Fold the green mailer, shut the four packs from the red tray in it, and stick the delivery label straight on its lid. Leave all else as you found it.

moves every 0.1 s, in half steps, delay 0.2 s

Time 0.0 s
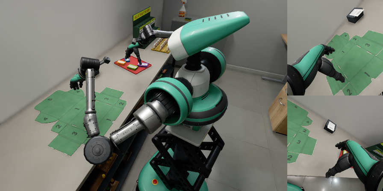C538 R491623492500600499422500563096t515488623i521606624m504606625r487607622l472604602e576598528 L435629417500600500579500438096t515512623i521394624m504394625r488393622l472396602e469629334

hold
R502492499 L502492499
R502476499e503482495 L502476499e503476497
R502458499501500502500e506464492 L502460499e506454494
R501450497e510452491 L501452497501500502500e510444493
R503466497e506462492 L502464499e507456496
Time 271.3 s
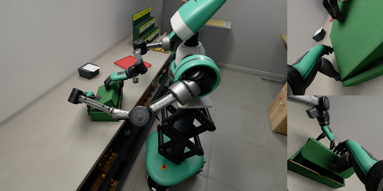C538 R463648445466594500406466499046t515516625i521577626m504577625r487577621l472579609e500618532 L430671434500599514502514401096t515512623i520395624m504394626r487393622l472396602e505634380

Rt500504499 Li503500500
Li502503501
Li502504502
R498502502 Li502505502
R498506502500500504500
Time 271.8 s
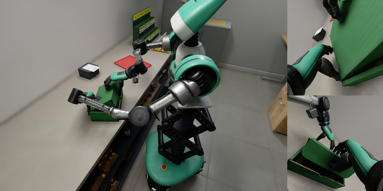C538 R463648445466594500406466499045t515517625i521577626m504577625r487577621l472579609e500618532 L430671434500599514502514401096t515512623i521396624m504394626r487393622l472396602e505634380

R500512500500500508500 Li502504501
R500518500500502508500
R500520500501502510500
R502520502501500510500 Li502503501
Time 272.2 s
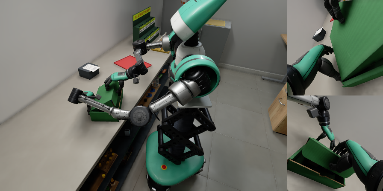C538 R464649445463593500407463499045t515518624i521577626m504577625r487577621l472579609e501619532 L430671435500599514502514401096t515512623i521399625m504394626r487393622l472396602e505634380

R504520502501500510500
R506522502501500514500t500503500
R508524500501500516500
R510524499499500520500i500499500
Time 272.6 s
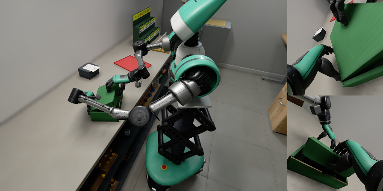C538 R465653445457591500410457499045t515517624i521577626m504577625r487577621l472579609e501621532 L430671434500599514502514401096t515512623i521400626m504394626r487393622l472396602e505634380

R510522501499500520500e502508494 Li502503501
R508516502501500514500m501499500e500502494
R502506500
Ri500498499
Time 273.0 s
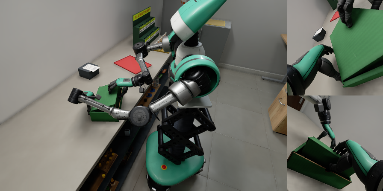C538 R467658445446584499416446499046t515517625i521578626m504578625r487577621l472579609e502623531 L430671434500599514502514401096t515512623i521400626m504394626r487393622l472396602e505634380

hold
R498500500500500498500t500501499i500500499m500501500r500503500l500503500 Li501501500
R496500496501500482500t499495500i500507500m500507500r500508500l501505500
R496500494500502462500t499494500i500508500m500508500 Li501500500
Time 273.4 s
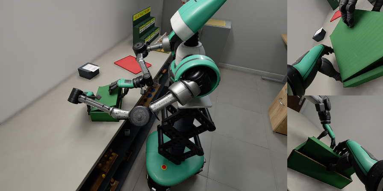C538 R467658445446584499416446499046t515516624i521577625m504578625r487578621l472580610e502623531 L430671434500599514502514401096t515512623i521401626m504394626r487393622l472396602e505634380

R498502494499502448500t500495500i500507500m500507500l500505500 Li501500500
R500504498499500442500t501497500i500502501m500502500e498498500
R504506500499498446500
R502508500499498452500t500499500i500499500
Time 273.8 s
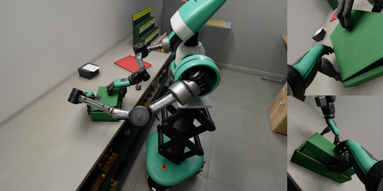C538 R468659444476597500403476500062t515510624i521586625m504587625r487585621l473586610e502623531 L430671434500599514501514401096t515512623i521401626m504394626r487393622l472396602e505634380

R502512500500500460500m499498500 Li500501500
R502514500500500470500m499497500 Li499496499
R502514500501500484500m500496500 Li499493498
R502516500
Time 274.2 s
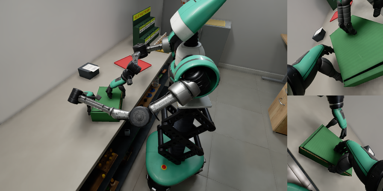C538 R469661444505600500400505499062t515509624i521585625m504586625r487585621l473587610e502624530 L430671434500599514501514401096t515512623i521401626m504394626r487393622l472396602e505634380

R502514500
R502516500
hold
Ri500500501
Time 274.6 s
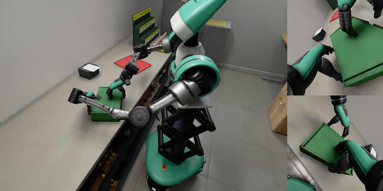C538 R469662444506600500400506500060t515509624i521584625m504584625r487585621l473587610e502625529 L430671434500599514501514401096t515512623i521395624m504394626r487393622l472396602e505634380

hold
hold
R502504502 L492464500
R502488502m500501500 L486428499
R500456500e492476496 L490408501
